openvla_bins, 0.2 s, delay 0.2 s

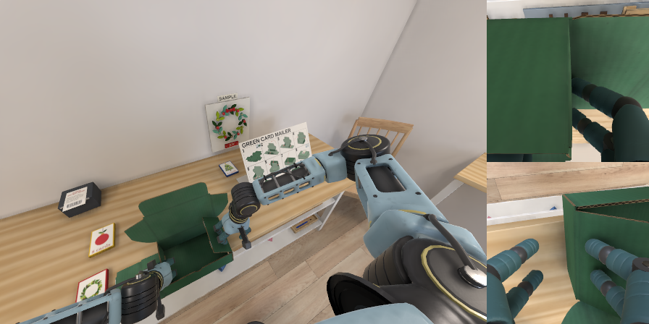R -46 255 573, -23 72 66, -90 10 -43, 44, tips 19 -36 131, 19 24 129, -19 32 131, -19 -35 131. L -272 366 553, -22 34 92, -91 26 -31, 0, tips 18 8 130, 19 -4 130, -19 -7 130, -19 5 130. Base. Camera 1462, 0 -77 -64

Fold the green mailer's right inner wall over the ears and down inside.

124 134 132 130 135 119 44 128 136 126 128 109 123 128 111 123 128 143 124 128 128 128 128 128 128 0 128 128 128 128 128 128 128 128 128 128 128 128 128 128 128
